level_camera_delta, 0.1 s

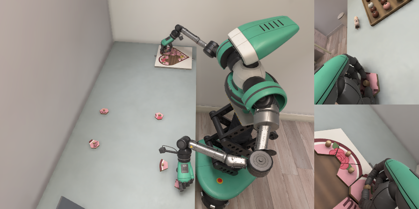R 75 1098 1709, -3 100 0, -97 -3 -26, 1, tips 18 34 106, 19 56 109, 6 44 66, -10 42 59, -22 41 53. L 118 1115 574, -1 100 0, -6 0 100, 10, tips 18 -29 107, 17 -66 108, 6 -43 74, -10 -40 66, -21 -39 59. Base. Camera 1942, 0 70 71, 100 0 0

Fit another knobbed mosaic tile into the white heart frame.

R500501500500498501499t499503499i501496498m500500500r500499501l500500500 L500500500500500500501t500500500i500500500m500500500r500500500l499500500 B500500500
